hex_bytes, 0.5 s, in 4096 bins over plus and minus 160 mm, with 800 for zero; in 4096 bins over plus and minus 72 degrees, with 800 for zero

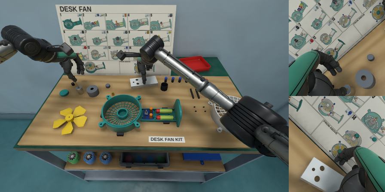R -9 406 490, 0 100 0, -18 0 98, 72, tips 15 3 124, 23 90 125, 7 90 125, -10 40 66, -21 39 60. L -282 350 426, 1 100 0, -15 0 -99, 34, tips 15 -22 125, 24 -71 126, 6 -71 125, -10 -40 66, -22 -39 60. Base. Head 0 40. Camera 469, 0 75 66, 100 0 0

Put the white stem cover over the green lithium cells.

7F880C910800800800408800800800800800800800800800800800800800800800800800800800800800A63800800800800800800800800800800800800800800800800800800800800
